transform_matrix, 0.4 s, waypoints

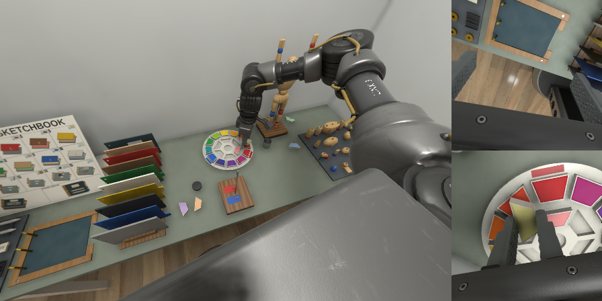R 525 -318 67, -1 0 -100, -73 68 1, 22. L 456 439 310, 0 0 -100, 0 -100 0, 110. Base. Head -25 53. Camera 117 -31 639, 54 -25 -80, -42 -91 0
right matrix: -0.678 -0.735 -0.009 0.525 -0.735 0.678 -0.001 -0.318 0.007 0.006 -1.000 0.067; gripper: 0.022
left matrix: 1.000 0.000 0.001 0.456 0.000 -1.000 0.001 0.439 0.001 -0.001 -1.000 0.310; gripper: 0.110
base: 0.000 0.000 0.000
head: -0.434 0.927

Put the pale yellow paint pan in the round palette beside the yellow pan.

right matrix: -0.312 -0.950 0.000 0.589 -0.950 0.312 -0.002 -0.262 0.002 0.000 -1.000 0.054; gripper: 0.017
left matrix: 1.000 0.000 0.000 0.456 0.000 -1.000 0.000 0.440 0.000 0.000 -1.000 0.310
head: -0.433 0.927
